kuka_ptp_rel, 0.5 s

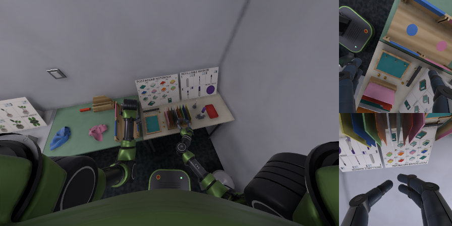R joints -37 -18 97 -87 -62 2, 509 -80 1016, 95 26 -17, -26 96 1, 9, tips 0 -14 145, 12 12 147, -12 12 147. L joints 3 3 108 -21 -77 -149, 532 279 1022, 0 0 -100, 82 57 0, 126, tips 0 75 145, 12 -74 147, -12 -74 147. Torso joints 786. Base. Head 2 58. Camera 102 2 1777, 52 1 -85, 3 -100 0

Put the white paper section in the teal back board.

R: PTP_REL {A1 0.06, A2 -0.20, A3 0.38, A4 0.10, A5 0.06, A6 -0.22}
R: GRIP(8.9)
L: PTP_REL {A1 0.03, A2 0.12, A3 0.00, A4 0.03, A5 -0.11, A6 -0.07}
SET_torso({t1 -45.8})
